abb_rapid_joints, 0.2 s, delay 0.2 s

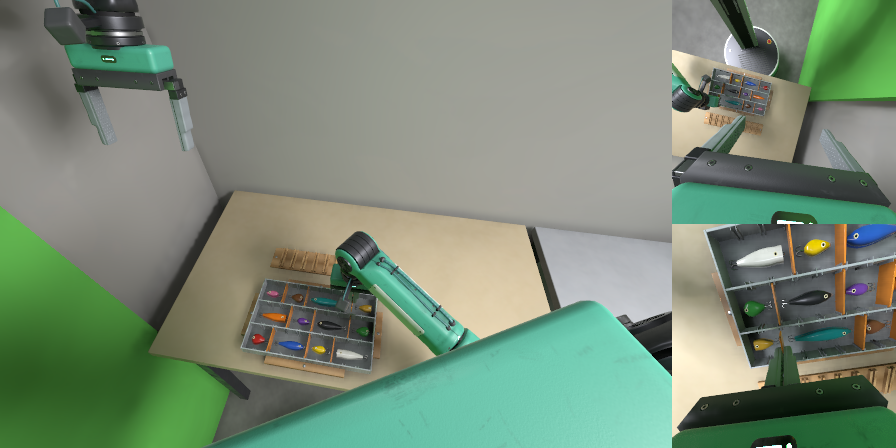R joints 6 16 -24 106 18 -105 56, 453 -185 904, -1 0 -100, 47 88 0, 1. L joints 132 15 -131 83 140 -89 22, 583 116 1380, -24 14 -96, 41 91 2, 110. Torso joints 862. Base. Head -19 50. Camera 128 -25 1648, 60 -21 -77, -32 -95 0
T_ROB_R: MoveAbsJ [6.0,15.8,-24.4,106.3,17.6,-105.0,56.4], vmax, fine, tool0;
T_ROB_R: g_MoveTo 1.2;
T_ROB_L: MoveAbsJ [131.7,14.8,-131.0,83.0,140.0,-89.1,21.6], vmax, fine, tool0;
T_ROB_L: g_MoveTo 110.0;
Set_torso [861.8];
Set_base [0.0,0.0,0.0];
Set_head [-18.9,50.4];

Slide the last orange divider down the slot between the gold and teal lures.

T_ROB_R: MoveAbsJ [5.7,15.7,-24.5,105.8,17.4,-104.1,56.3], vmax, fine, tool0;
T_ROB_R: g_MoveTo 0.2;
